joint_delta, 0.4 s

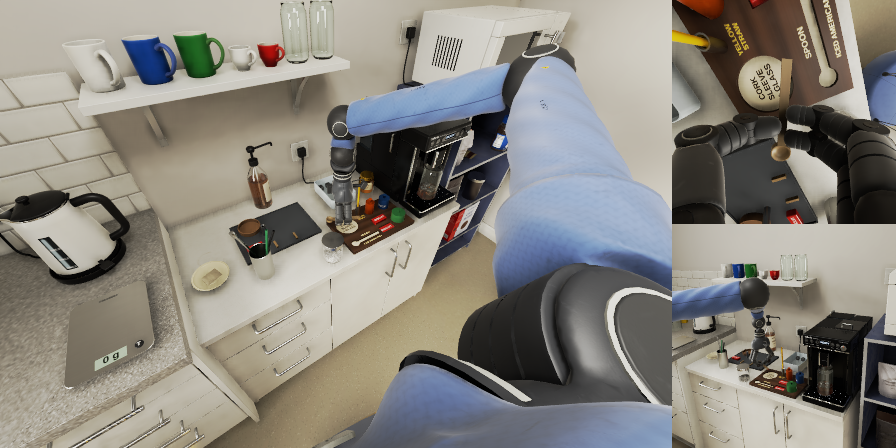R joints 105 60 -121 105 -70 2 -19, 701 -473 84, 0 0 -100, -88 47 0, 3, tips 0 -15 158, 15 11 160, -15 11 160. Torso joints 722. Base. Head -34 44. Camera 124 -55 742, 59 -41 -69, -57 -82 0

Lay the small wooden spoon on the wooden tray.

R504572468541512469227497t500502499i500497498m500498499 B500500500 E500500
